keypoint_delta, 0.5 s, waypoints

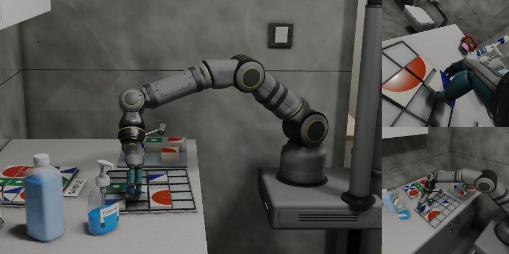R -127 533 1312, 0 100 0, 5 0 -100, 46, tips 13 9 104, 18 68 105, 3 69 105. Base. Camera 1490, 0 27 96, 100 -1 0

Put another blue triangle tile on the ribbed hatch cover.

R503512484496499484499499514t500512499i500493499m500495499 B500500500
